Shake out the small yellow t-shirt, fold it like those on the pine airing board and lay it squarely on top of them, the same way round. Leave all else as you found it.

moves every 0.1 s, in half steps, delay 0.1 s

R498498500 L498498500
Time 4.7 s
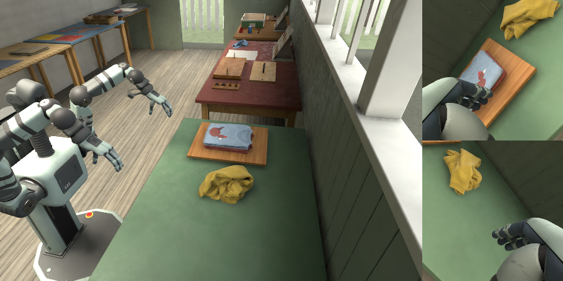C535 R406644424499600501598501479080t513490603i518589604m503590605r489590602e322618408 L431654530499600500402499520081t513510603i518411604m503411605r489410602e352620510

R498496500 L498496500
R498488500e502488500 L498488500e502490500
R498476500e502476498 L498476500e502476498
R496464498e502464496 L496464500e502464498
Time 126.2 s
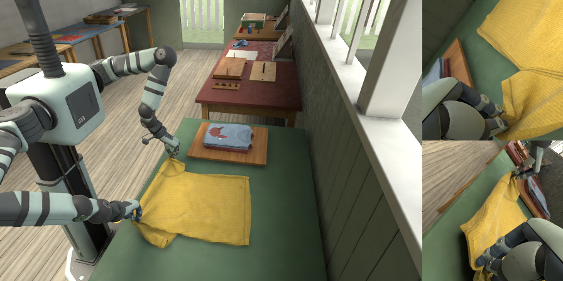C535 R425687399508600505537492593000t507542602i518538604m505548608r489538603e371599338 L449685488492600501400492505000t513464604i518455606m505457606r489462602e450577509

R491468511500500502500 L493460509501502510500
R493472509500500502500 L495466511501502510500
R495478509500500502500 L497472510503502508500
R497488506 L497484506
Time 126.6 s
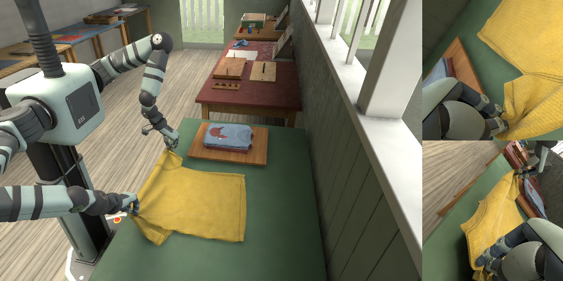C535 R423681401507600506537492593000t507542602i518538604m505548608r489538603e368598337 L448676490485599503401485506000t513464604i518455606m505457606r489462602e446566518

R498496502
hold
hold
hold
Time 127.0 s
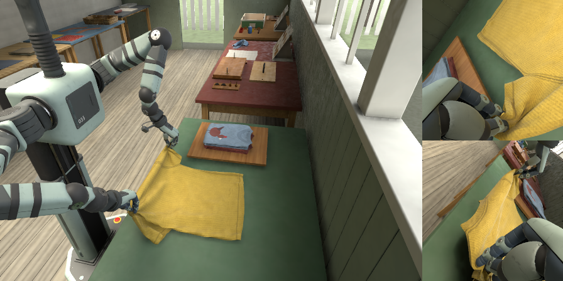C535 R423679402506600506537492593000t507542602i518538604m505548608r489538603e367597337 L447674490483598504402483506000t513464604i518455606m505457606r489462602e445564519

hold
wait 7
R498508502 L500512502498500498500
R498518502 L502524500498498496500
R502526502 L504534500499496494500
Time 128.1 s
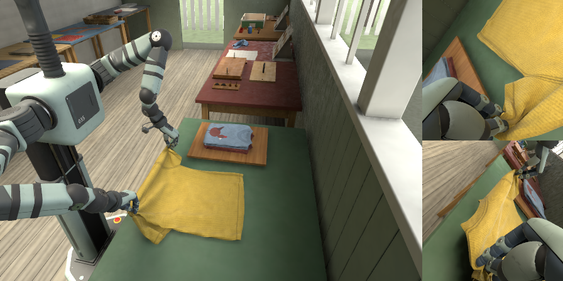C535 R423681402506600506537492593000t507542602i518538604m505548608r489538603e368597337 L447676490484599503402484506000t513464604i518455606m505457606r489462602e446565519

R504528500 L508538497499496492500
R506530499 L512540495499496490500
R506530499500500502500 L514540495497494490500
R510530499 L518538494497492490500
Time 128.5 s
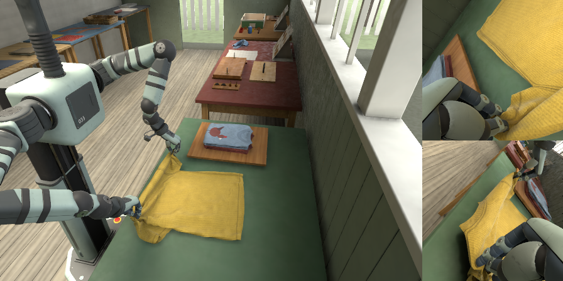C535 R424687402506600506537492593000t507542602i518538604m505548608r489538603e372599338 L450685489490599502401490503000t513464604i518455606m505457606r489462602e449574512

R514528499500500502500 L521534492497492490500
R516522498500500504500 L525530491499492490500
R516518498 L527526491499494492500e505532489
R516514498500500502500 L523518492497494492500e504526498
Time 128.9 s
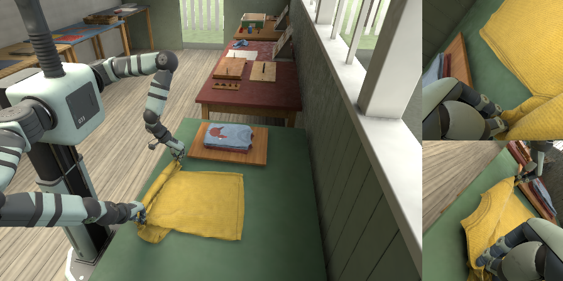C535 R427693401504600506537493593000t507542602i518537604m505548608r489538603e377601339 L456692487497600501400497497000t513464604i518455606m505458606r489462602e451583506

R512510499 L518512494497494494500
R506504499 L510506497
hold
hold
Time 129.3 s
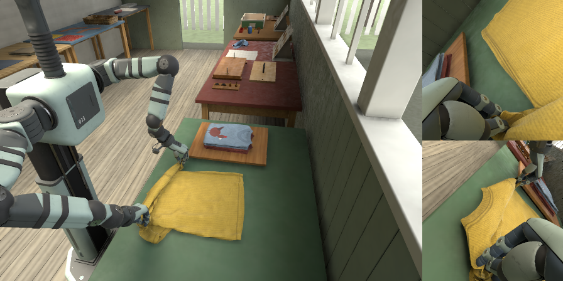C535 R430695400503600506537493592000t507542602i518537604m505548608r489538603e380602341 L459695486500600500400500494000t513464604i518455606m505457606r489462602e451587506

hold
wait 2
R494500503 L492500503
R488500503 L484500504
R482500506 L475502507
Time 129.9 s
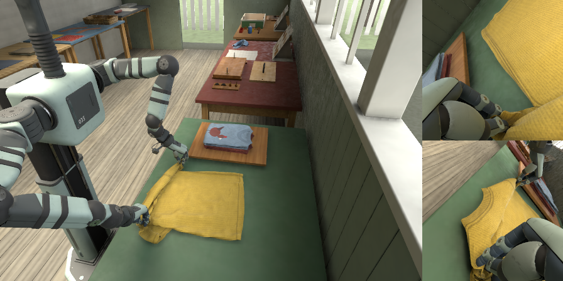C535 R429695400503600506537493593000t507542602i518537604m505548608r489538603e380602341 L459695486500600500400500494000t513464604i518455606m505457606r489462602e451587505

R481500506 L471502507
R479502506 L471502507
R481502506 L471502507
R482500506 L475500507
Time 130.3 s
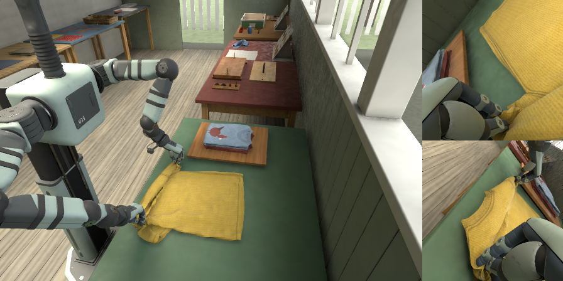C535 R425696401503600506537493592000t507542602i518537604m505548608r489538603e378602340 L453695487500600500400500494000t513464604i518455606m505457606r489462602e451589502

R484500504 L481500506
L488500503
L494500503
hold
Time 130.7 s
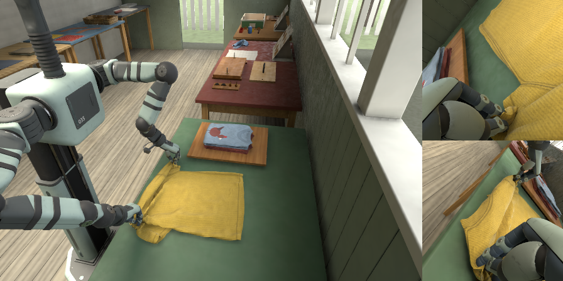C535 R423696402503600506537493593000t507542602i518538604m505548608r489538603e376602339 L450695488500600500400500494000t513464604i518455606m505457606r489462602e451591499

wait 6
Rt510528482i498484491m500483491r500501500 Lt505465478i497524487m499512493r500499500
Rt508516491i499494496m499492494r499507501 Lt503478488i498513494m499503497r499492502
Rt506490501i501515502m499511499r499521501 Lt501505499i499493500m498486500r498480502
Rt504470503i501531502m501517498r499531501 Lt500525500i500476500m499476500r498470501
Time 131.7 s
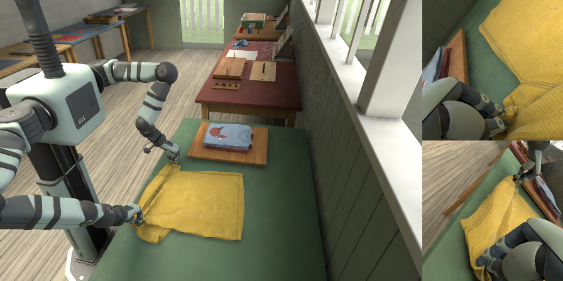C535 R423696402503600506537493593000t506542602i517537604m502548608r489539603e376602339 L450695488500600500400500494000t513463604i518455606m505457606r489460602e451592499

Rt507464503i500529502m501520497r499524499 Lt500530501i500478499m499478500r500479499
Rt506467502i499525500r501513498 Lt500527500i500480498m500485499r502490498
Rt502486500i499510499m500508499r501505498 Lt500512499i500492498m500492499r502494498
Rt500497500i500503500m500502500 Lt500503500i500498500m500496500
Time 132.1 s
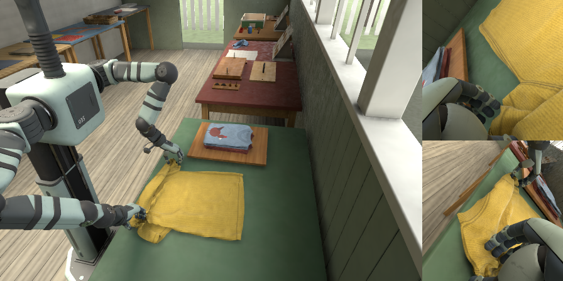C535 R423696402503600506537493593043t513512604i518567606m503568605r488567603e376602339 L450695488500600500400500494043t513488605i517433606m503434606r488434603e451592499

Rr501502500
hold
Rt500501500 Lt500499500
hold
hold
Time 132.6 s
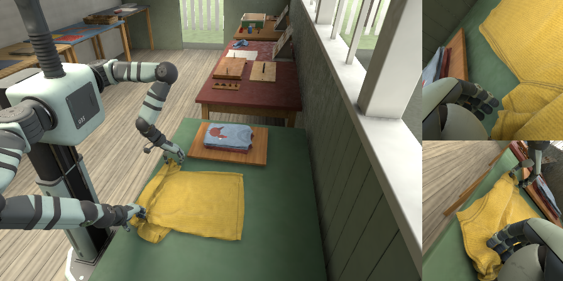C535 R423696402503600506537493593048t513509604i518570606m503570605r490570602e377602339 L450695488500600500400500494048t513491605i517430606m503430605r489430602e451592499

R498478502500502500500 L498488502500502500500
R498458500500506500500 L498474504500504500500
R498444498500508500500 L498466504500504500500
R500442496500510500500 L498462504500504500500
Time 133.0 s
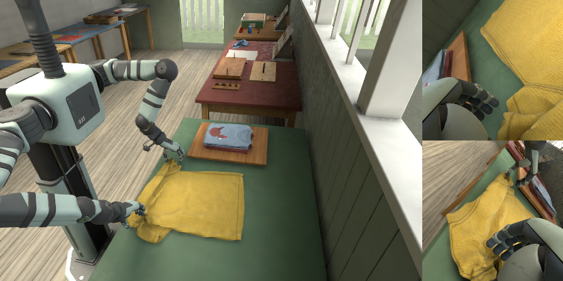C535 R423690401503600506540493591048t513509604i518570606m503570605r490570602e374601339 L450692488500600500400500496048t513491604i517430606m503430605r489430602e451589500

R502448496500516500500 L501458506500504500500
R503454494500522502500 L503458506500506500500
R507458491498526502500 L507460507500506498500
R513458489498530502500 L511460507500508498500
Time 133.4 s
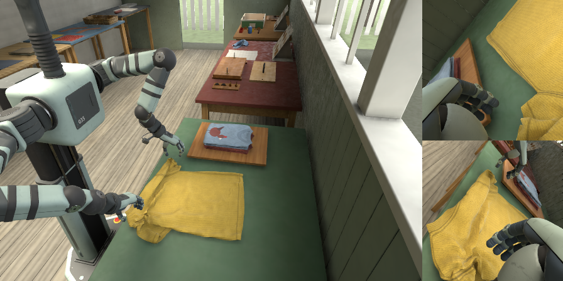C535 R424679400503600506552493585048t513509604i518570606m503570605r490570602e366597337 L451683489500600500400500500048t513491604i517430606m503430605r489430602e450580504

R519458488498534502500 L517460508500508500500e491458569
R525460485498534502500 L521458510500508500500e488460584
R532462483498534502500 L529460513500508500500
R538464478498536502500 L535462512500508500500
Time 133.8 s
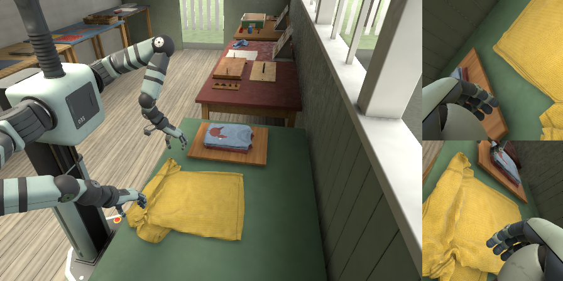C535 R429671396503600504572495570048t513509604i518570606m503570605r490570602e361596336 L455674490500600500400500506048t513491604i517431606m503430605r489430602e448570517

R544466475498536502500e518492502 L541464512500508500500
R548470475498534502500 L545464511500508500500
R551476473498534502500 L548468513500508500500
R553478472498532502500 L552472513500508500500
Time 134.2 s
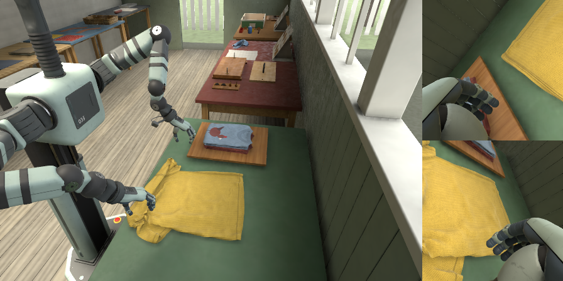C535 R439664390502600502587497549048t513509604i518570606m503570605r490570602e364593337 L465667492500600500401500512048t513491604i517431606m503430605r489430602e442564534

R553484472498530502500 L552478513500508500500
R554488474498528500500 L550482513502506498500
R550490475498526500500 L548484513502506498500
R546492475498524500500 L545486511500506500500
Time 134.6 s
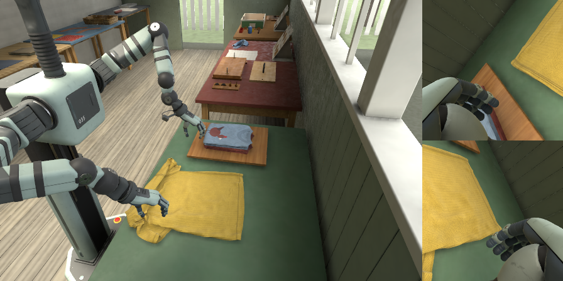C535 R451661384501600501596499528048t513509604i518570606m503570605r490570602e372589338 L476662495500600500401500517048t513491604i517431606m503430605r489430602e438564544

R540496478498520502500 L539490510
R532498483500514502500 L531494509500504500500
R519498490500508500500 L517496504
L504498502
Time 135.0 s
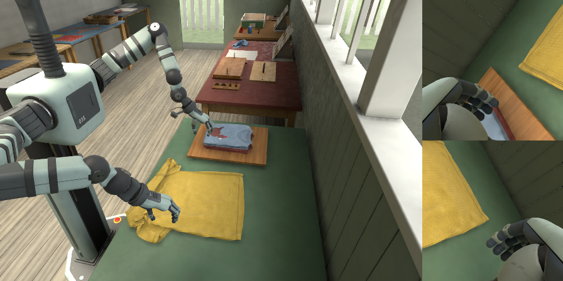C535 R459661379499600500599500515048t513509604i518570606m503570605r490570602e379587341 L484661497500600500402500521048t513491604i517431606m503430605r489430602e437564547

hold
hold
hold
B501500500
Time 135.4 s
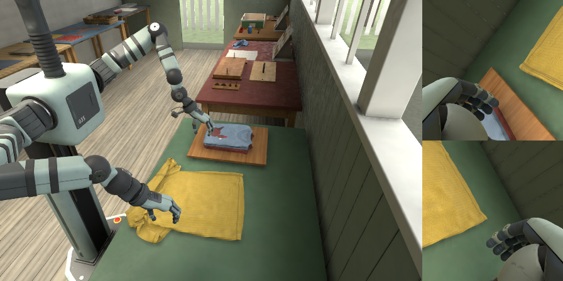C535 R459661379500600500599500514048t513509604i518570606m503570605r490570602e380587341 L484661497500600500402500521048t513491604i517431606m503430605r489430602e437564547

B507497500
B519492500
L502500498 B531487500
B539483500
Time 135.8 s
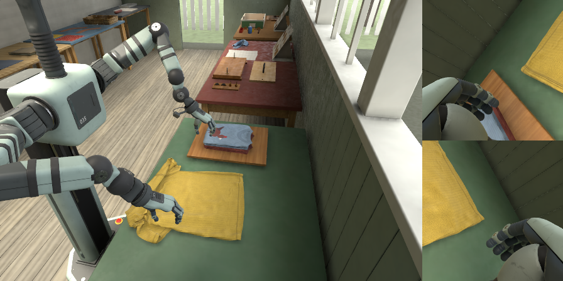C535 R463660377500600500599500514048t513509604i518570606m503570605r490570602e383587339 L488660494500600500402500521048t513491604i517431606m503430605r489430602e440564545

B540483500
B534486500
B523490500
hold
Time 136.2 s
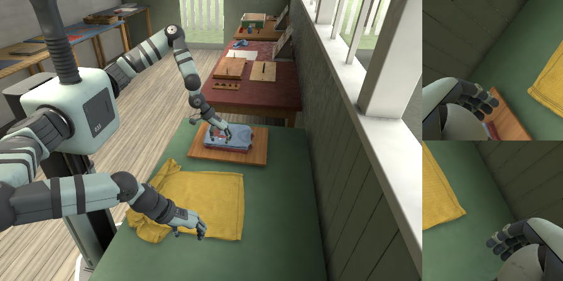C535 R480662365499600501599501514048t513509604i518570606m503570605r490570602e398587329 L505662482499600501402499521048t513491604i517431606m503430605r489430602e454564535

hold
hold
hold
L508504495500500500500
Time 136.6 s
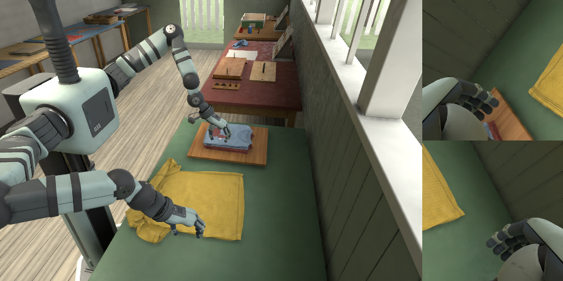C535 R478660366500600500599500514048t513509604i518570606m503570605r490570602e399587327 L502660484500600500402500521048t513491604i517431606m503430605r489430602e456564534

hold
hold
hold
hold
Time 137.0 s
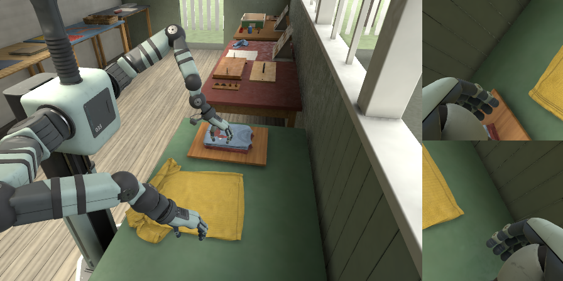C535 R480661365500600500599500514048t513509604i518570606m503570605r490570602e400587327 L504661482500600500402500521048t513491604i517431606m503430605r489430602e456564533

hold
R513508513500504500500t500502500i500499500m500498500r500498500 L505508493t500498500i500501500m500502500r500502500
R529520523500508500500t500504500m500499500r500497500 L513520485500498500500t500499500i500500499m500501500r500503500
R539528532500510500500t501516498i500492499m500496499 L516528480500496500500t501489499i500505499m500503499
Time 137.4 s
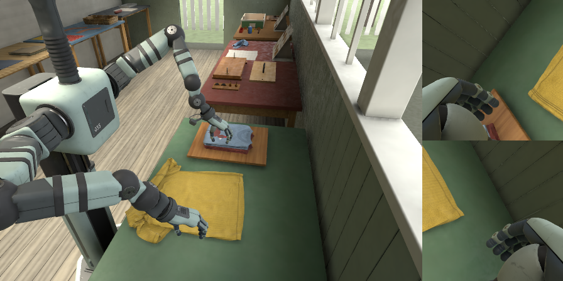C535 R481662367500600500599500512047t513509604i518569606m503569605r490569602e401587328 L504662482500600500402500520047t513490604i517431606m503431606r490431602e457565533

R544530538500512500500t500502500i500498500m500498500 L518532476500494500500t500499500i500501500m500502500r500501500
R549534545500516500500t500509499i500494499m500496500 L519536474500494500500t500493499i500504500m500503499
R553538549500518500500t500494501i500502500m500500501 L521538472500494500500t499503500i500500501m500501500
R557538550500516498500 L523538471
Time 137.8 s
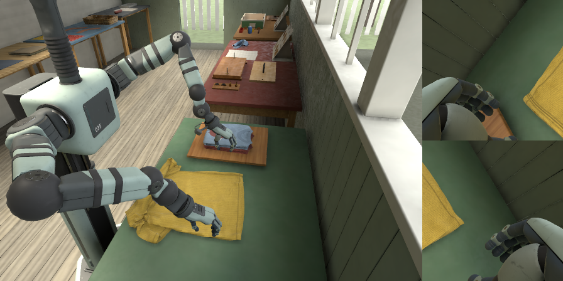C535 R491669376499600500600501502034t513518604i518564605m503566605r490567602e416587335 L509670477500600500401500516038t513485604i517434605m503433605r490433602e463569524

R557538548500516498500 L523538471498496498500i500499500
R553536545500516500500t500497500e567534562 L519538472498494498500
R546532541498514500500 L517534474500494500500
R538526534500512498500 L514526478500496500500
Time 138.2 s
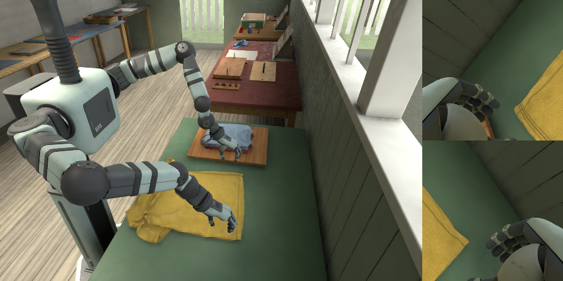C535 R504678386499600500599501490041t513512605i518566605m503567605r490567602e431592348 L514678470500600500401500512041t512488604i517434605m503433605r490433602e468576515

R529520527500508498500 L511520485
R516510514 L505510491500498500500
R503502506500502500500
hold
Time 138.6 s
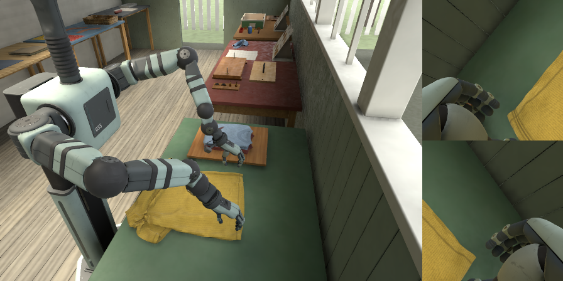C535 R510682391500600500599500485041t513512604i518566605m503567605r490567602e438596356 L517682468500600500401500510042t512488604i517433605m503433605r490433602e470580510

hold
hold
hold
R498498498
hold
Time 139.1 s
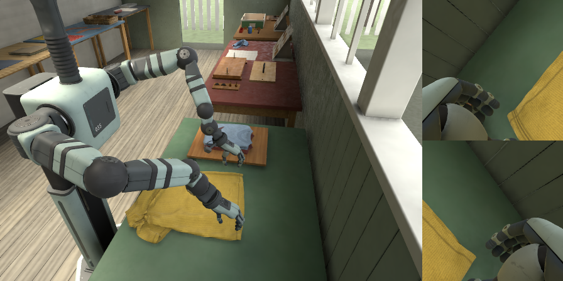C535 R509682391500600500599500485041t513512604i518566605m503567605r490567602e438597357 L517682468500600500401500510042t512488604i517433605m503433605r490433602e470580510

R498498498
hold
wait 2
R500510500 L500512500500500498500
R500524500500500498500 L502524500
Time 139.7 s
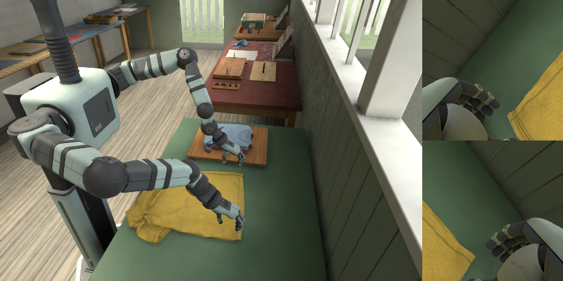C535 R510682390500600500599500485041t513512604i518566605m503567605r490567602e438597356 L517682468500600500401500510042t512488604i517433605m503433605r490433602e470580510

R502538500 L502536502500502498500
R504544502500500498500 L504542502
R502546502 L504546502
R502544500500500498500 L504544502500502498500
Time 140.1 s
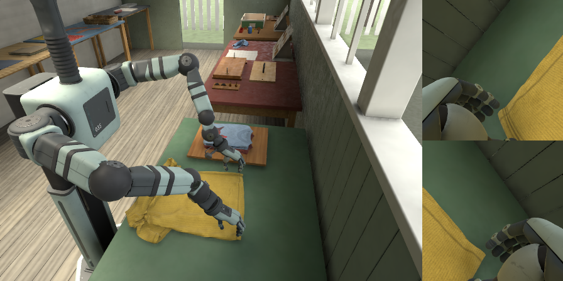C535 R510691390500600500599500485041t513512604i518566605m503567605r490567602e439601358 L518691468501600500401501511042t512488604i517433605m503433605r490433602e471586508

R502538502 L502538500
R502530502500500498500 L502528500
R500516500 L500516500
L498504500
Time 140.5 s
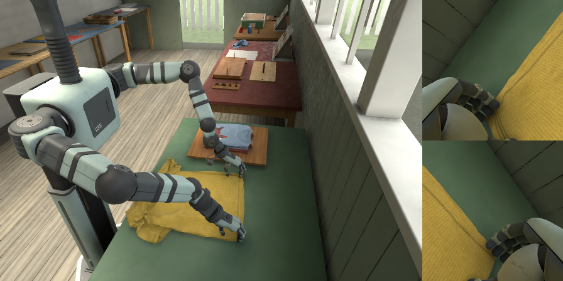C535 R511699390501600500599499484042t513512604i518566605m503567605r490567602e440607361 L519698468502600500401502512043t512489604i517433605m503433605r490433602e472593506

hold
R498500500 Lt501499501
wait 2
R498502500 Lt502499500
R498506500
hold
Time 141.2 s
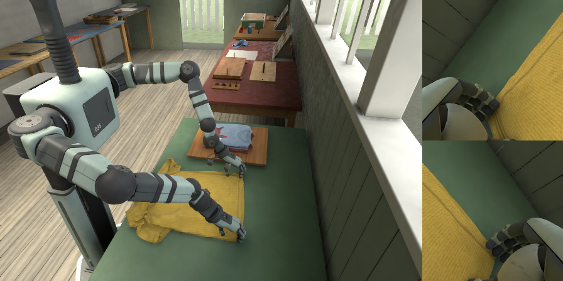C535 R511699390502600500599498484041t513512604i518566605m503567605r490567602e440607361 L519698468502600500401502512042t512488605i517433605m503433605r490433602e472593506

hold
Rt500504500i500497500m500496500r500496500 Lt501497500i500503500m500503500r500503500
Rt500505500i500495500m500495500r500495500 Lt500495500i500505500m500505500r500505500
Rm500495500r500495500
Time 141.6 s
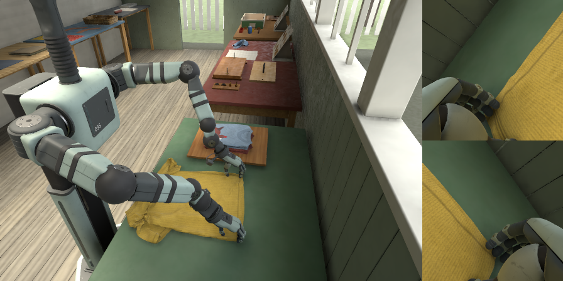C535 R511699390502600500599498484040t513512604i518565605m503565605r490566602e440607361 L519698468502600500401502512041t512488604i517435605m503435605r490434602e472593506

Rt500505500i500495500m500495500r500495500 Li500505500m500504500r500505500
Ri500495500m500495500r500495500 Lt501495500i500505500m500504500r500505500
Rt500505500m500495500r500495500 Li500505500m500504500
Ri500495500m500495500r500495500 Lt501495500i500505500m500504500r500504500
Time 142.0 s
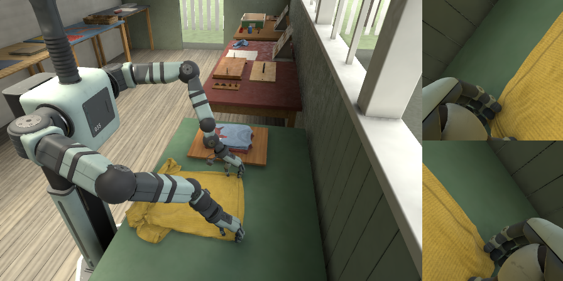C535 R511699390502600500599499484031t512515604i518559605m503559605r490559602e440607362 L519698468502600500401502512033t512485605i517441605m503440605r490440602e472593506

Rt500505500i500495500m500495500r500495500 Lt501495500i500505500m500504500r500504500
Rt500505500i500495500m500495500r500495500 Lt500494500i500505500m500504500r500504500
Rt500506500i500495500m500495500r500495500 Li500505500m500504500r500504500
Rt500506500i500495500m500495500r500495500 Lt500494500i500506500m500504500r500504500
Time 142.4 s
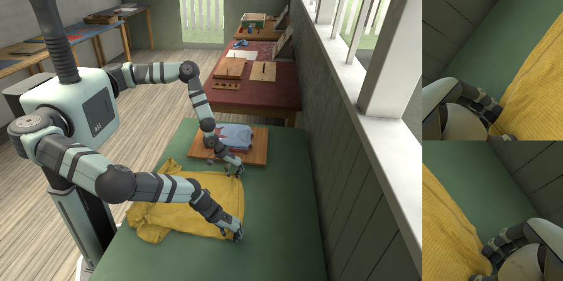C535 R511699390502600500599498484023t512518605i518554605m503553605r490553602e440607362 L519698468502600500401502512024t512483605i517446605m503445605r490445602e472593506

Rt501507500i500495500m500495500r500495500 Lt501493500i500506500m500504501r500504500
Rt501507500i500495500m500495500r500495500 Li500506500m500504501r500504500
Rt501507500i500495500m500495500r500495500 Lt501493500i500506500m500505500r500504500
Rt500507500i500494500m500494500r500495500 Lt500493500i500507500m500506500r500504500
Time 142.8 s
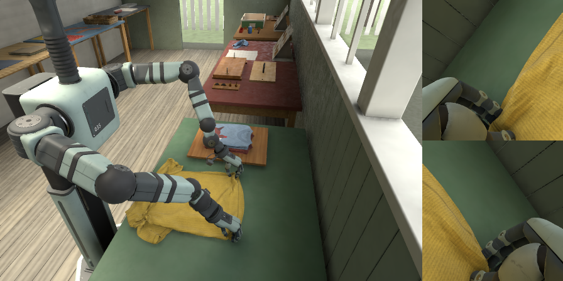C535 R511699390502600500599498484013t512523605i518549606m503548606r490547602e440607362 L519698468502600500401502512014t512478605i517452606m504449606r490449602e472593505

Rt500508500i500494500m500494500r500494500 Lt500493500i500507499m500506500r500505500
Rt500508499i500494499m500494499r500494500 Lt500492499i500507498m500506500r500505500
Rt500509499i500493498m500494499r500494500 Lt500491499m500506499r500505500
Rt501512497m500497499 Lt500496499m500506499r500505500
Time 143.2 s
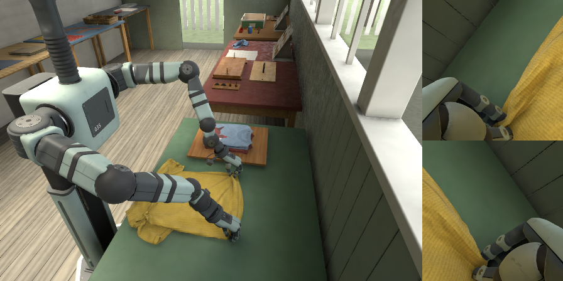C535 R511699391502600500599498484003t512527606i518543606m503542606r490541603e440607362 L519698468502600500401502512004t512473605i518458605m503456606r490455602e472593505

Rt503526490i498486494m501493496 Lt501490497i499505498m500503498r500506500
Rt505538480i497479489m502489493 Lt503475490i498513494m501507496
Rt506541477i496477488m502487493 Lt505463481i497520489m501510494
Rm502486492 Lt506461478i497522488m501511494
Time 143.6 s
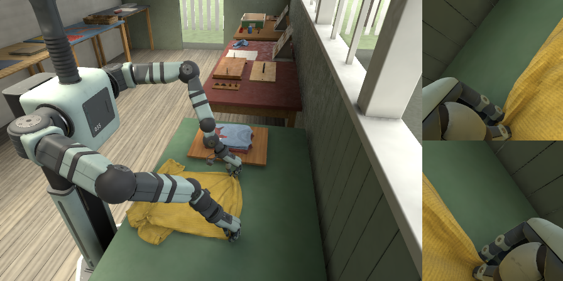C535 R511699390502600500599498484001t512528605i520542605m502542606r490538603e440607362 L519698468502600500401502512001t512472605i519459605m504458605r489461602e472593505

Ri496477487
Li496523487
Lt506461478m502511494
Rt506541477
hold
Lm502512494
R498498498 L500496502
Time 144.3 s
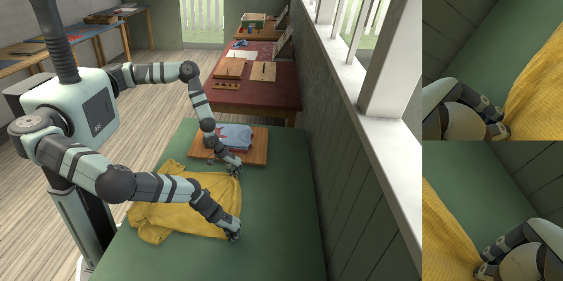C535 R511699391502600500599498484001t512529605i518542605m503542606r490538603e440607362 L519698468502600500401502512000t512471605i518459605m502458605r490462602e472593505

R498484498 L500482502500500498500m502512493e501496510
R500468498500502498500e497486490 L504468498500502496500
R502456498500502496500e495484486 L506454495500502496500
R503456494498502496500 L509456493500502496500
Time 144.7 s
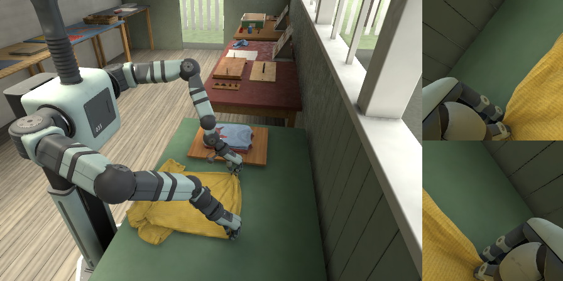C535 R512695390502600500599498484001t512529605i518542605m503542606r490538603e440605360 L520694467503600500401503513000t512471605i518459605m503458606r490462602e472591507

R505462493500502496500 L513470489500502496500
R511476489500502496500 L520484484500504496500
R516490484500502496500 L526494479500504498500
R522498478500502496500 L532498475500504498500
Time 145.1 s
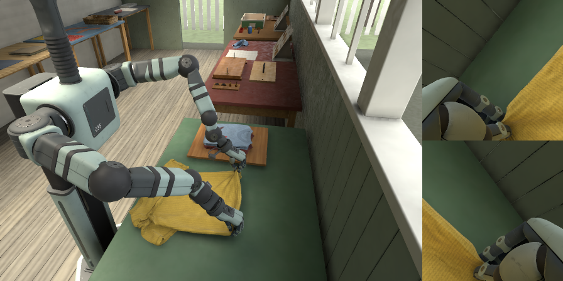C535 R514688388505600499598495482001t512529605i518542605m503542606r490538603e439602358 L524688464506600499401506515000t512471605i518459605m503458606r490462602e471587507

R527498473500502496500 L535498470500506496500
R531498469500502498500 L535498468500506496500
R531498469500502498500 L535498468500504498500
R529498471500502498500 L533498470500504498500
